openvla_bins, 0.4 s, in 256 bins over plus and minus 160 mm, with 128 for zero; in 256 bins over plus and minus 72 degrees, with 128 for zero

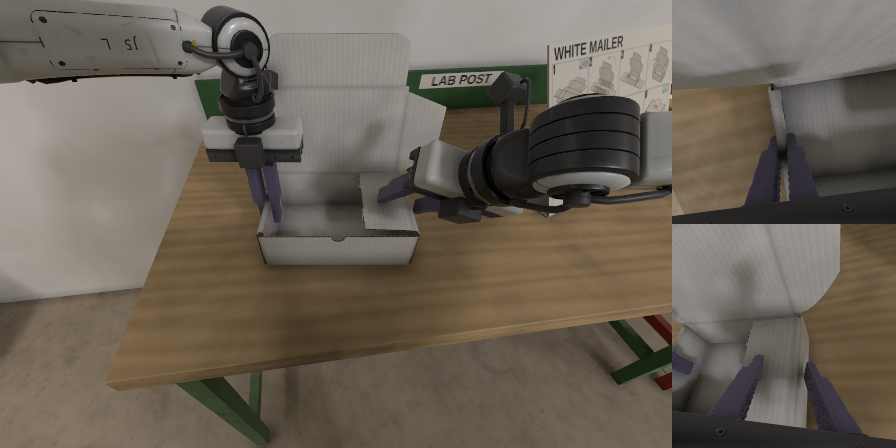R 108 -38 457, -29 7 96, 93 26 26, 56. L -114 -19 496, -1 71 71, 100 0 0, 9. Base. Head 0 45. Camera 383, 0 -71 -71

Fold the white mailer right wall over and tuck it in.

126 128 128 129 129 128 108 128 128 128 128 128 128 13 128 128 128 128 128
